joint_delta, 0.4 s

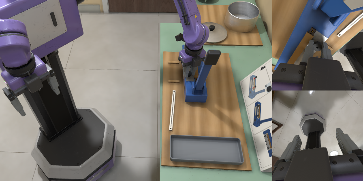R joints 170 25 32 117 -5 -82 65, 395 -153 371, 0 0 -100, 0 -100 0, 94. L joints 136 41 -3 99 -35 -44 -3, 465 435 88, 0 0 -100, -36 -93 0, 23. Torso joints 758. Base. Camera 916 -249 957, -48 41 -78, 67 74 -3

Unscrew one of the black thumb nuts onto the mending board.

R502501500499502497500500 L486368413505734573940478 T499 B500500500
